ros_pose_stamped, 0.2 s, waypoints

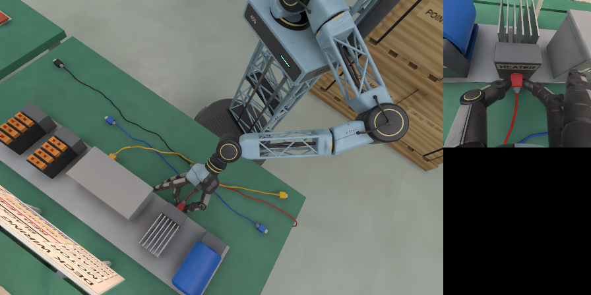R 654 371 909, 67 23 -71, 39 -92 7, 19, tips 0 -23 175, 30 107 171, 0 20 177, -30 101 174. Base. Camera 787 493 1825, -37 -25 -90, -84 50 21
pose: {position: {x: 0.6538, y: 0.3708, z: 0.9089}, orientation: {x: -0.903, y: -0.195, z: -0.381, w: 0.045}}
gripper: {position: 0.0193}
thumb: {thumb_x: 0.0000, thumb_y: -0.0228, thumb_z: 0.1752}
index: {index_x: 0.0303, index_y: 0.1068, index_z: 0.1711}
middle: {middle_x: 0.0000, middle_y: 0.0198, middle_z: 0.1772}
ring: {ring_x: -0.0303, ring_y: 0.1012, ring_z: 0.1740}
base: {forward: 0.0000, left: 0.0000, turn_left: 0.000}

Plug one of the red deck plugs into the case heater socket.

pose: {position: {x: 0.6674, y: 0.3771, z: 0.9061}, orientation: {x: -0.902, y: -0.194, z: -0.382, w: 0.045}}
gripper: {position: 0.0048}
thumb: {thumb_x: 0.0000, thumb_y: -0.0041, thumb_z: 0.1672}
index: {index_x: 0.0303, index_y: 0.1085, index_z: 0.1699}
middle: {middle_x: 0.0000, middle_y: -0.0108, middle_z: 0.1625}
ring: {ring_x: -0.0303, ring_y: 0.1009, ring_z: 0.1742}
base: {forward: 0.0003, left: 0.0000, turn_left: 0.000}
